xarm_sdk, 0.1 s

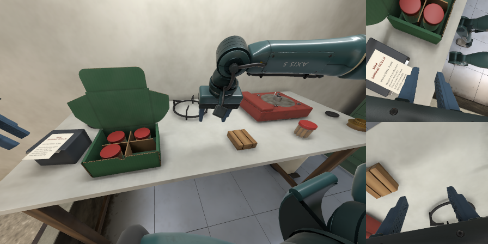R 411 -240 140, 32 -12 -94, 34 94 0, 67. L 439 272 178, -1 -38 -92, -100 0 1, 28. Base. Head -19 36. Camera 112 -29 374, 77 -27 -58, -33 -94 0
right.set_servo_cartesian([411.2, -240.3, 140.1, 179.9, 20.1, 159.8])
right.set_gripper_position(520)
left.set_servo_cartesian([439.2, 272.4, 178.0, 179.4, -22.6, -89.7])
left.set_gripper_position(218)
base.move(0.0, 0.0, 0.0)
head.move(-19.2, 35.6)

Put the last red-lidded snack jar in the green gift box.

right.set_servo_cartesian([400.3, -295.6, 142.1, 180.4, 20.1, 157.5])
left.set_servo_cartesian([439.2, 272.5, 177.7, 179.4, -22.5, -89.7])
base.move(-0.2, -0.2, 0.0)
